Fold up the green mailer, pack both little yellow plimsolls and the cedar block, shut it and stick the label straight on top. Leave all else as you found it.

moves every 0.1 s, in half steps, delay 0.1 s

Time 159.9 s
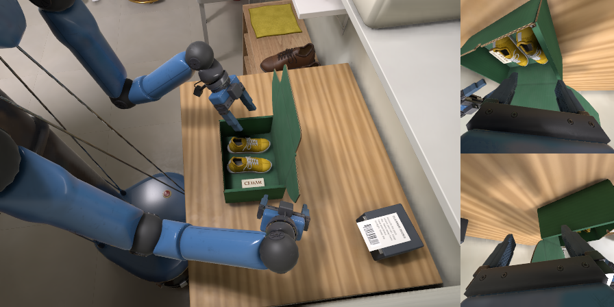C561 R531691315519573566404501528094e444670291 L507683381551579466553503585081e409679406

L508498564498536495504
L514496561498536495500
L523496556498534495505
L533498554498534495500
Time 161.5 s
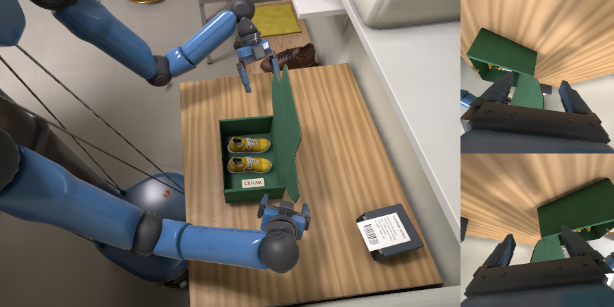C561 R531689315519573566404500528094e444670291 L522680409527573438592500540094e437670420

R498450499e502458501 L498450499e502458501
R498448499e503458499 L498448499e504458502
R500458500e500460500 L500458500e500460500
R500462500e500460500 L500462500e498460499
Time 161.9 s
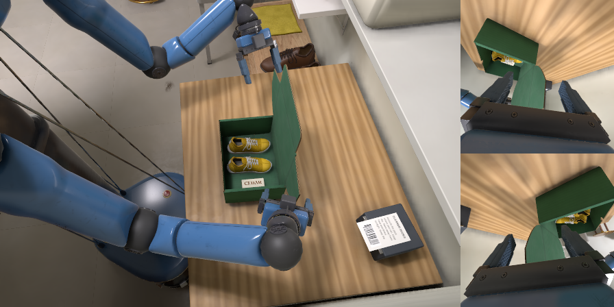C561 R530678315519573566404500528094e445661291 L521669409527573438592500540094e438662420

R500460500e500460500 L500462500e498460499
R500460500e500460500 L500460500e500460500
R500466500e497460501 L498466499e496462498
R500478500e497468501 L498480499e495470497
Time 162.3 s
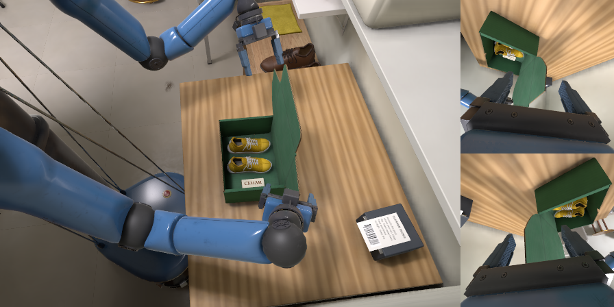C561 R531670315519573566404501528094e445652291 L522661409527573438592500540094e438653420

hold
hold
R500500500 L502498501
hold
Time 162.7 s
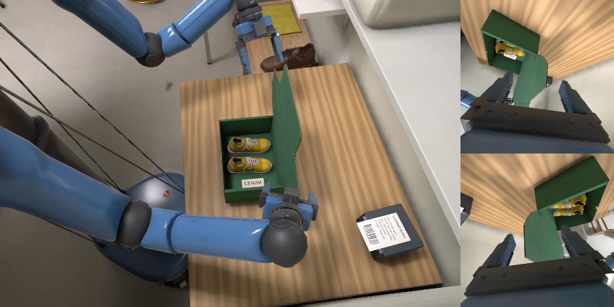C561 R531668315519573566404500527094e444648291 L521660409527573438592500540094e437649420

hold
R498500499500502500483 L505516485500500500486
R498502499499502502466 L513534469500500500466
R499504497 L516544463
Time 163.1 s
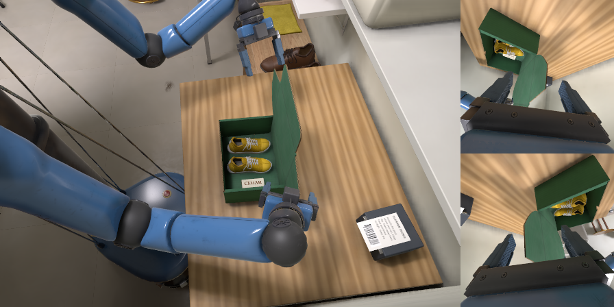C561 R531669315520573566404500528094e444648291 L522662407527573438592500540094e437649419

R501504498500500500460 L513542469500500500460
R496502498500500500460 L504528482500498500460
R492500498500500500469 L496510496501498498463
L493500501
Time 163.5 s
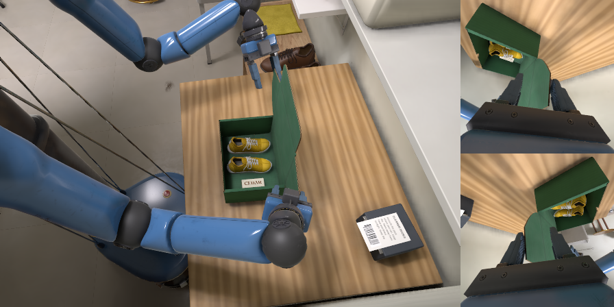C561 R530669314519573565404500528044e444648291 L525669401527573438591500541049e435650417

hold
hold
R500500500500500500466 L500498500500502500466
hold
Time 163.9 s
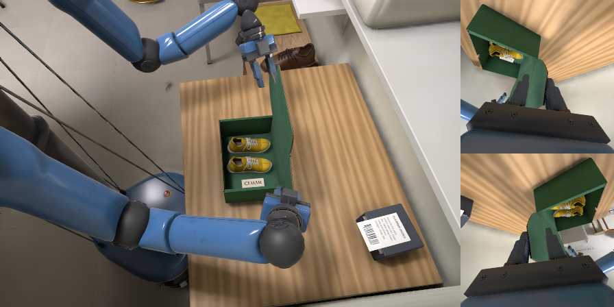C561 R530669314519573565404500528028e443649291 L524669401528573438591499541027e434650416

hold
L499500502500498500500
R496500498500504500500 L497500501500496500500
R486500502501516498500 L487500498499482497500
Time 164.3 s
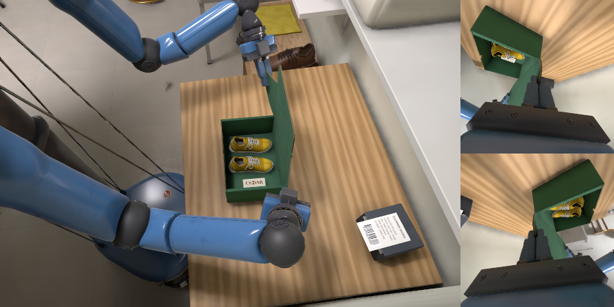C561 R529670314519573565404500528006e443649291 L524669401527573438592500540006e434650416

R475500505502530496500 L477500493500468496500
R468500506500538496500 L470500489500464496500
R468502511501538494500 L469502487501462494500
R472502511501536494500 L474502485499462493500
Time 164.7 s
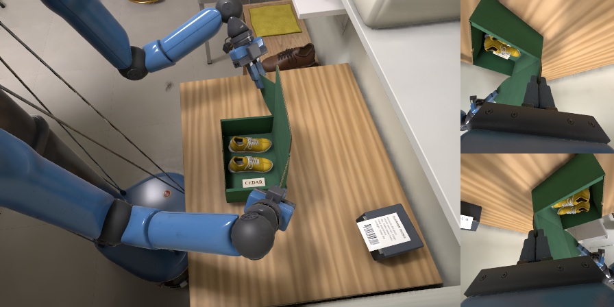C561 R524670316535572560413502549006e432653294 L519670399543572445581497559006e423654413

R476502513501536494500 L479502483499464493500
R479504514504536493500 L482504482499466493500
R481504515504536493500 L482504482497464492500
R481504515504536493500 L483504480496464494500
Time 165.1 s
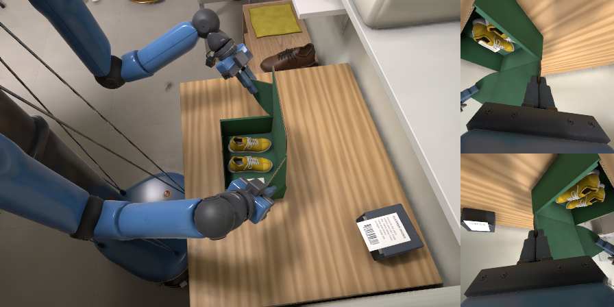C561 R519671318554569549430505571006e415657298 L514670396560569459560494580006e407657408

R481504515505536494500 L483504480496466494500
R482504518505534494500 L485506481496466491500
R484506519505534494500 L487506480495464493500
R487506518505536494500 L488506479495464493500
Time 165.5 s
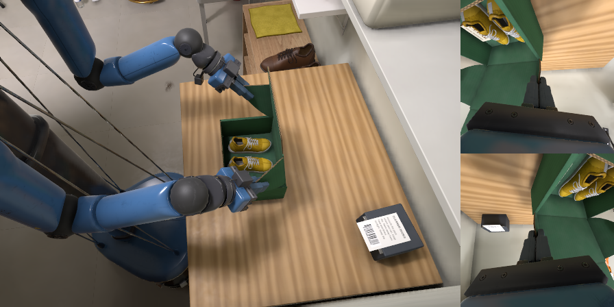C561 R515672322569564534452505588006e400657299 L511672392573564476536494593006e393657406

R488506519505536494500 L491506478495466493500
R489506521507536495500 L493506479495466493500
R489508521507534495500 L493508479494466495500
R490508520508534493500 L493508479493466492500
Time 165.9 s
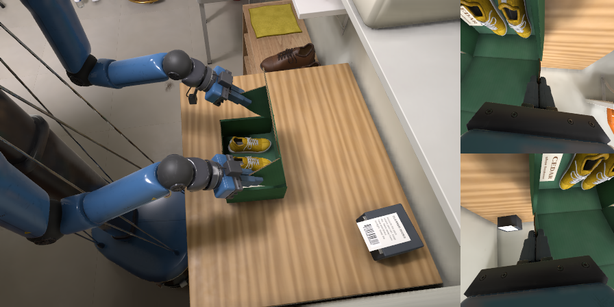C561 R513673326579559516478503598006e392656295 L509673387581559495509496600006e386656410

R489510517510532489500 L493510479492468489500
R488514512508526484500 L490516484493476483500
R486520506507518477500 L487520489496484476500
R483524503506510470500 L483526494499490470500
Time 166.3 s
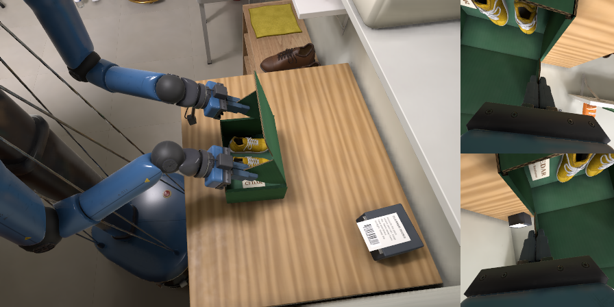C561 R510675329587549501500498600006e390656291 L507675384587549510487502599006e386656414

R483528498504504469500 L481528497501496467500
R486528497503500468500 L484530501503500468500
R487528498500498469500 L486530502504502469500
R491526496499496470500 L489528504505504471500
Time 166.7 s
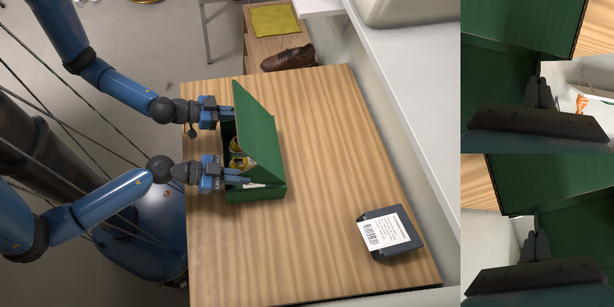C561 R507682329597526500501495600006e385654286 L503681383596525513486504599006e382654419

R493522492495492473500 L493526505508508475500
R494518495495492479500 L495522506507508481514
R496510498498496490500 L496512504503504490500
L499504502501500498500
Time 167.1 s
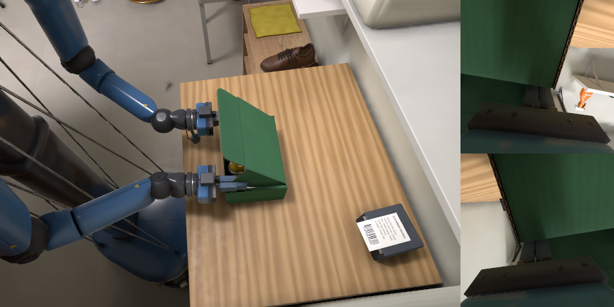C561 R505687328600508505495498600006e384654285 L502686384599508508492501600006e380654420

hold
hold
L501498503
R498500499499498497500 L492498503500500500504
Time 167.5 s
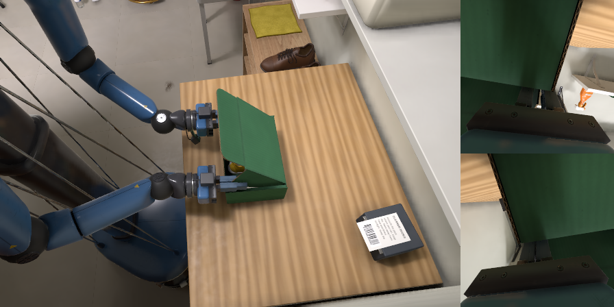C561 R505687329599509505495498600006e384654285 L502686384599508508492501600020e380654420

R499500497496496498500 L474496503504504500500
L457492505508506502503
R499498497497498501500 L447488512510506507500
R499500497497496501500 L453482523513506513500
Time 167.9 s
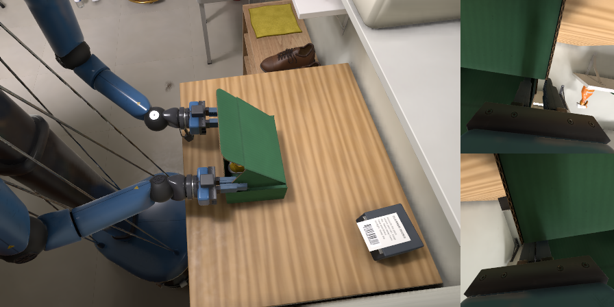C561 R505687328599508507493500600006e383654286 L495685385599509505495497600027e376652423

R500500500498498499500 L479474539517502520500
R500500500 L502468546518500522504
L513462538521502521500
L514456525524504519500
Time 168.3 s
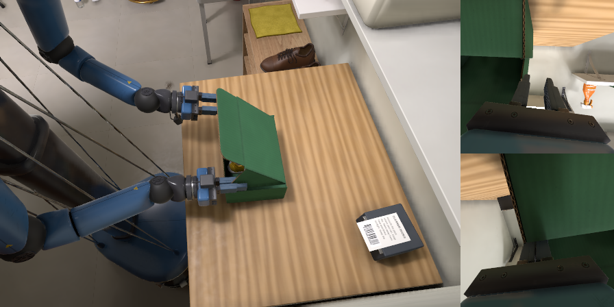C561 R505687328599508508491501600006e382654286 L491679393597523505498484599031e366648426

L520454514528508516500
L524454510531514513505
L525452508532516512500
L524452505532514512500
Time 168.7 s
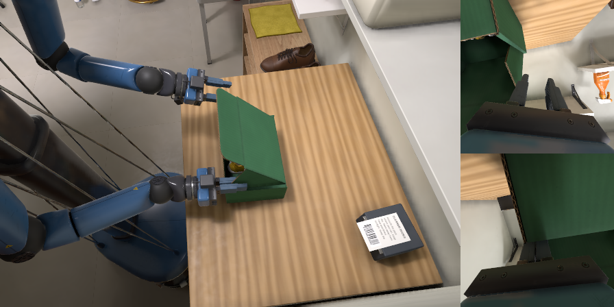C561 R505687328599508509491501600006e382653286 L496669396594533504509464593036e364649419

L521452504531514513500
L519452503530514512505
L514452498530514511500
L509450496530514511500
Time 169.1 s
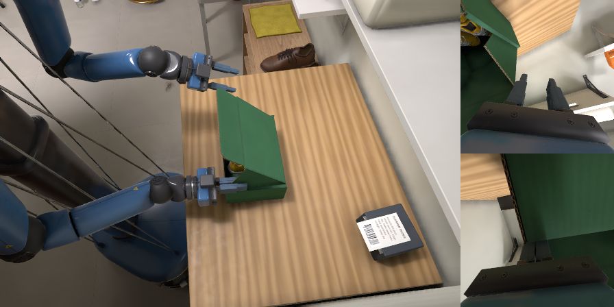C561 R505687328599508508491501600006e382653286 L500658397592540503522445580041e370651414

L508448488530514512500
L508446479531514513504
L507448472532514512500
L507452468530514511503
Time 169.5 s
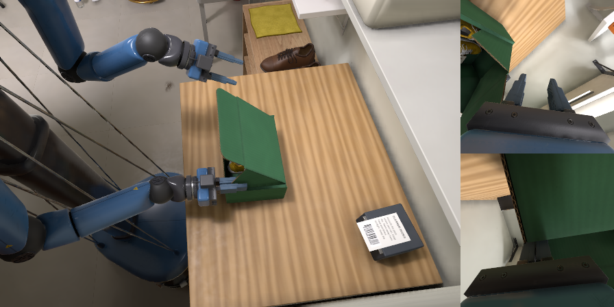C561 R505687328599508508491501600006e382653286 L502647393588548503536430562045e380655412

L507460463530514512500
L504470460530514512503
L501482453528516512500
L499490448527518513504
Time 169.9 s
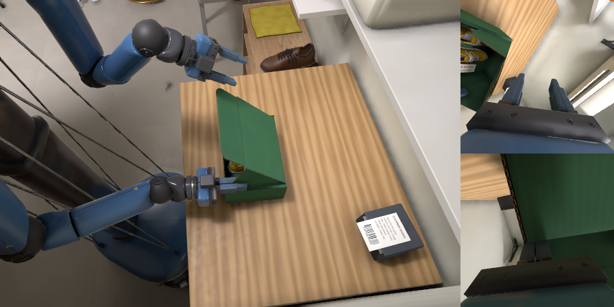C561 R505687328599508508491501600006e382653286 L503639385584554505548422540051e396657409

L497494438525520512500
L496496427525520512503
L494498419525520512500
L492498418525520512500
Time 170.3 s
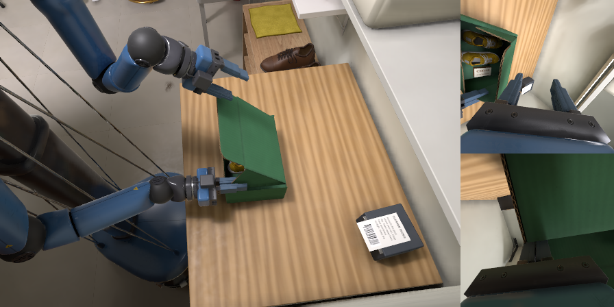C561 R505687328599508508491501600006e382653286 L502638370579561505559421516058e407657403

L494500445516512508500
hold
L500500500
hold
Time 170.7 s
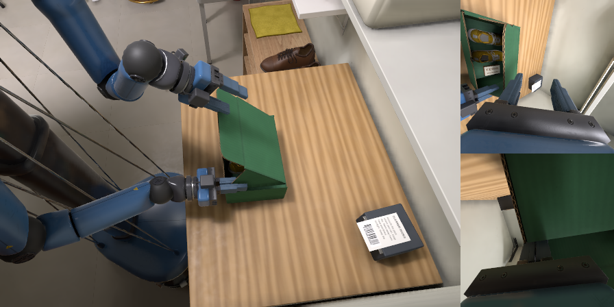C561 R505687328599508509491501600006e382653286 L500638361577564506564423504058e413656396

L502500501500502500500
hold
L494508499
L480524499
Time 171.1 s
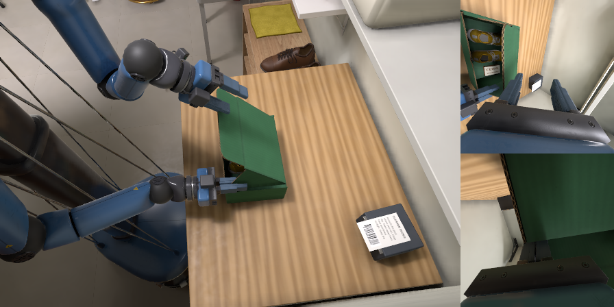C561 R505687328599508508491501600006e382653286 L501638361577564505564423504058e413656396

L471538499499500502500
L474544498499500506500
L482548500498500513500
L491554500499500520500
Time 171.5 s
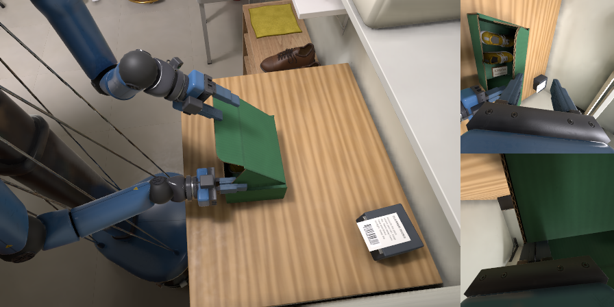C561 R505687328599508508492501600006e382654286 L495646361575566505566425504057e407657401

L503558499499500524500
L515558501497500528500
L521558502497500532500
L520560501498500535500
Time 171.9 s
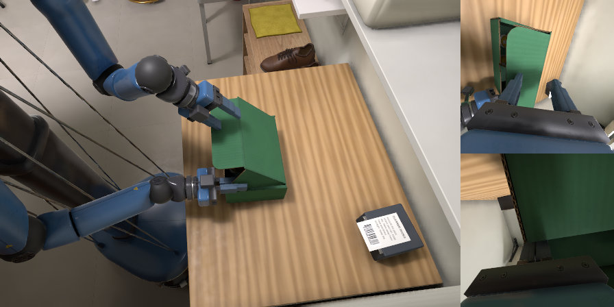C561 R505687328599508508492501600006e382654286 L495658361561580503579439505058e408657400

L520554501497500532497
L526546502498500530500
L532536503499500524488
L538528505
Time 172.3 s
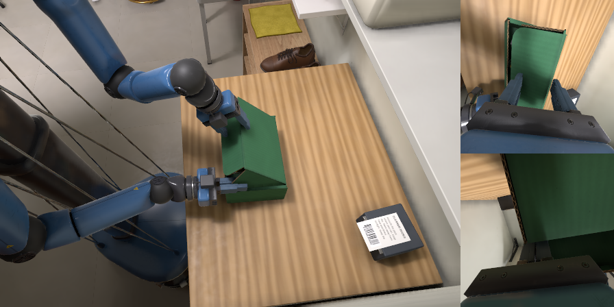C561 R505687328599508508492501600006e382654286 L501668361540592503592460505054e417655396

L538526505498500504481
L538518505
L519516503499500502512
L495508502
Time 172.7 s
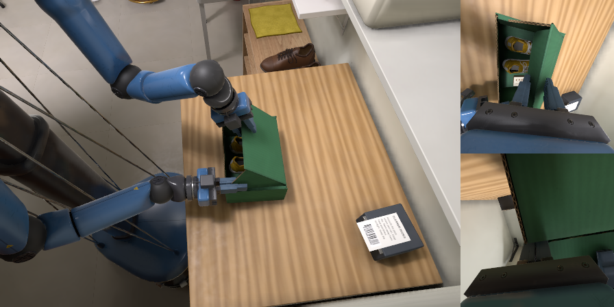C561 R505687328599508508492501600006e382654286 L508671361538593502593462505030e423654394

L473498500500498500525
L461488498
R500498500500500500514 L463482497
hold
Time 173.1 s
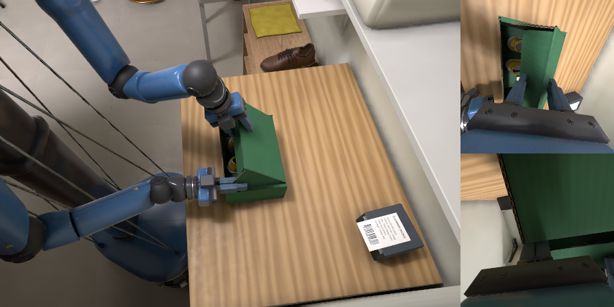C561 R505687328599508509491501600006e382653286 L502670361538593502592462506051e420655395

hold
hold
hold
hold
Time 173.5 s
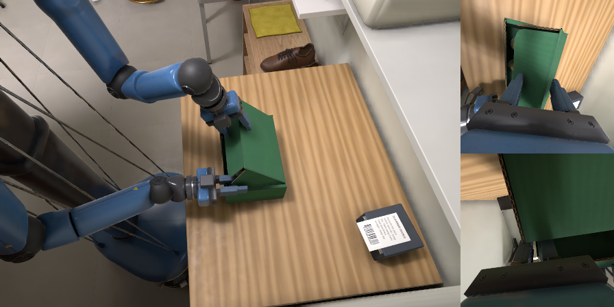C561 R505686328599508509491501600020e382653286 L501669361537593502593463506055e420655395

R490498497 L500500500
R470498494
R450496493
R439494492
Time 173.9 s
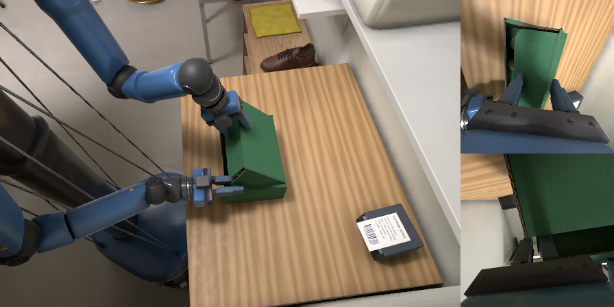C561 R501686327599508509491501600020e380653284 L501669361537593502593463506055e420655395

R448494488500504504500
R472498484504512515500
R494500481506518523500 L500510500501500498500
R500502478505520527500 L500534500501500494500
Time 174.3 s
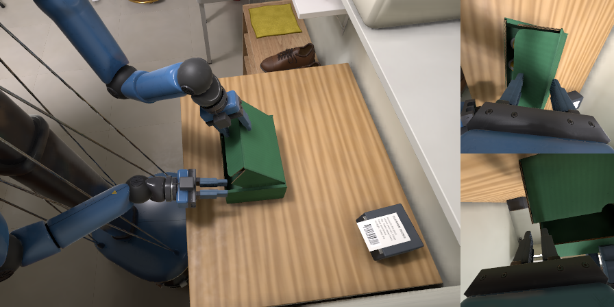C561 R492685324599516503497499600020e376649275 L501669361538593502592462506055e420655395

R500506473506518528500 L496550500501500489500
R501506471509516527500 L491550500502502487500
R502506465513514529500 L489548499502500483500
R504508460517510529500 L488548501503500477500
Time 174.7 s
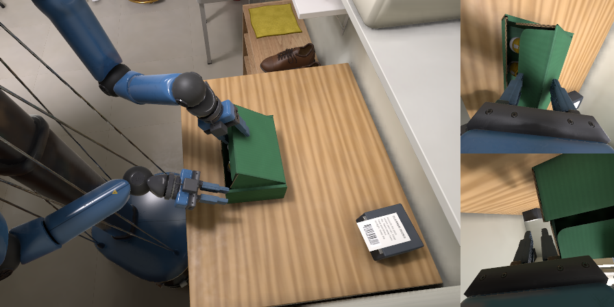C561 R492686318593536492511494599020e375649276 L499678361546589503589454506056e413656399

R508510457518508527500 L488540501502500483504
R510510453518508527500 L488526501499500502500
R513506460522508524503 L489518499499500515506
R519506467525508517500 L488514501500500522500
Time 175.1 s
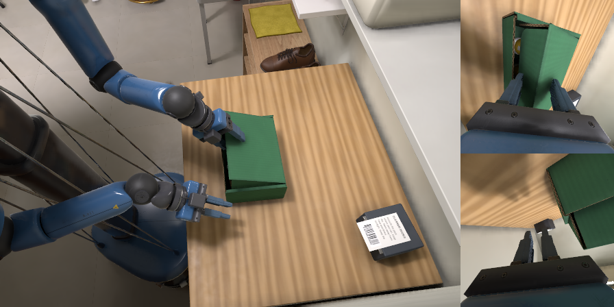C561 R493688308583555492520483596020e370649285 L497684361551586503586449506056e404657404

R525506472527510509504 L485516499498500526513
R532506476528514503500 L479524498498500530500
R542506478530516499500 L476528499499502533504
R552506481530514499500 L479528498498500530500
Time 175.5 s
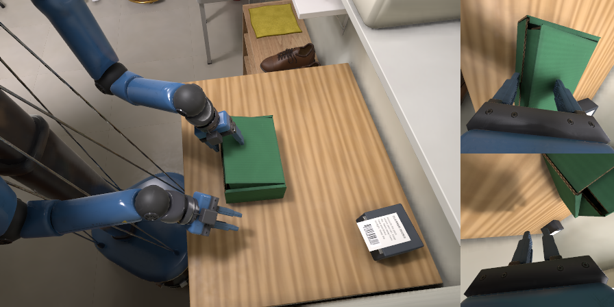C561 R500689302580560497530464589024e372651295 L493689361533594502594467506074e409657401

R560506483530514499500 L486528497498500521500
R563508485531516500500 L494530499
R565508486531516500504 L497524501
R567506486530516499500
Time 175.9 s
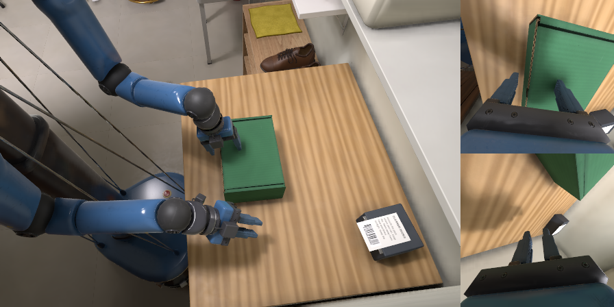C561 R513691298580560502539445574024e384655299 L491695360521598501598479506074e412656400

R569506487530514499500
R572506489529512501500
R577506489527510500505
R580506491528510498500
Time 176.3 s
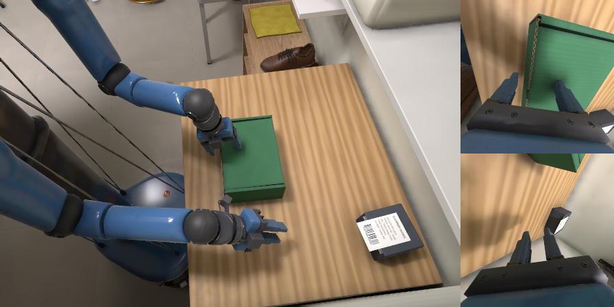C561 R529693295581558507545430555029e400657299 L491695360522598501597478506074e411656400

R585506491530510499500
R589504491530510499500
R596504492528510498500
R599504493527510500500
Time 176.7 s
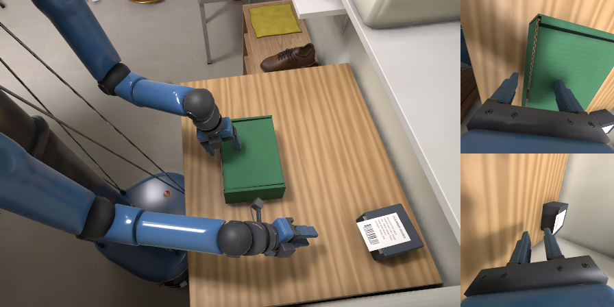C561 R548694293583555514548419535029e419656297 L491695360522598501597478506074e411657400

R603504495527510500503
R606504497528510498500
R589502497522508500500
R546500498511504501500
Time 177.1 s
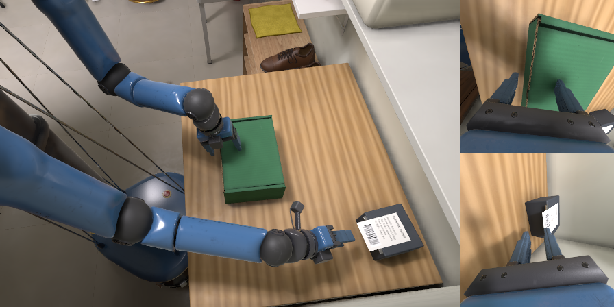C561 R571695292584550519549414514029e442649293 L491695360522598501597478506074e411657400

hold
hold
hold
hold
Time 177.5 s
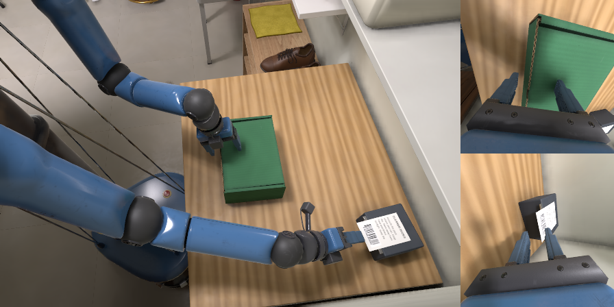C561 R574695292584550519549413511032e448646292 L491695360522598501597478506074e411657400

hold
R526508506 L496478498500498500500
R551514514501500498497 L495454497500496496488
R554510513 L500452500501498494500
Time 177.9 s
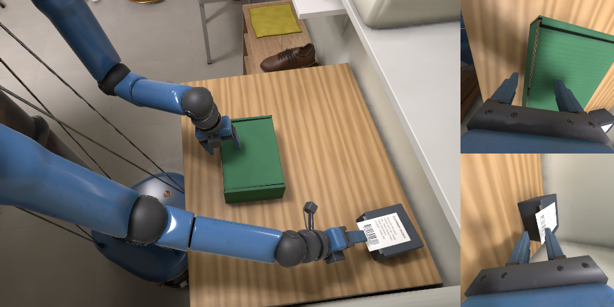C561 R578696293585550519549413511032e451645292 L490692360523597501597477507074e411657400

R538508510 L503466508500498496476
R520500505499500502470 L507472517500500496500
R504496502 L512474526500500496483
R498494499 L514476534500500496500
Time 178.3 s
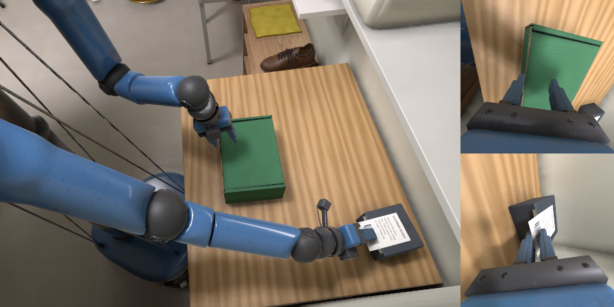C561 R586697294584550519549413511009e463636292 L491684363527596502596473507043e412656400

R496502500 L520480541500500496488
R490502497 L527484549502500496500
R484486496 L531486558503500495488
R472460493 L536486567501500494500
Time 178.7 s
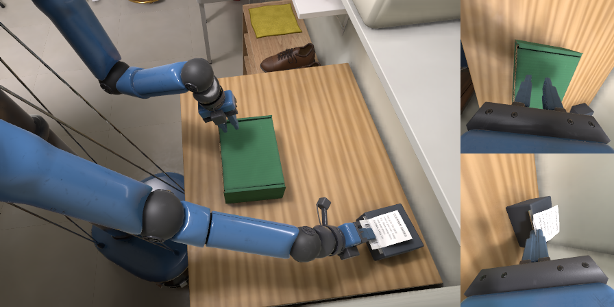C561 R585695294585550519548413511000e461638292 L496680373530595502595470507018e412656401

R459438493 L539488575500500496487
R430442497 L541490583501500494500
R407454503501502498500 L543494584
R402464509502504496500 L529498554
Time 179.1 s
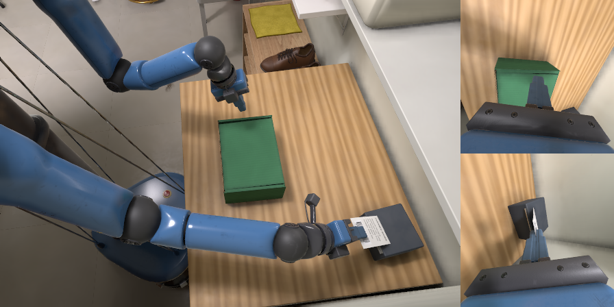C561 R573684293584550519549413511000e447647293 L505678390533594502594467507000e414656403

R403466515
R404470522501504498500
R406474527501504498500 L499498497
R409478531501502498500
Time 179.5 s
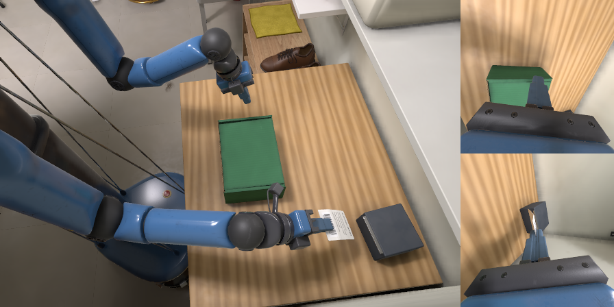C561 R551676297586549516548413509000e424655296 L508678394534594502594466507000e417656404

R412482534499502497500
R410486542499504497500
R408488550501504498500
R410488560502502496500
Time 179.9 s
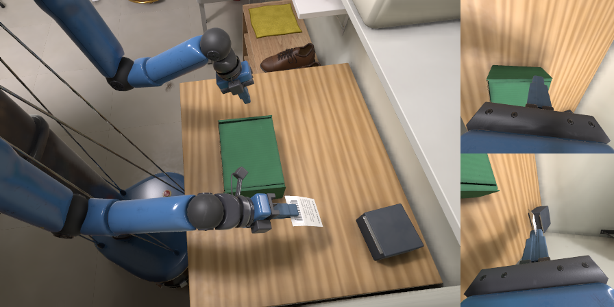C561 R531673305587548513547412507000e404657299 L508678394534594502594466507000e417656404

R415490567502502496500
R424494572501504498500
R436496575
R449498580501502498500
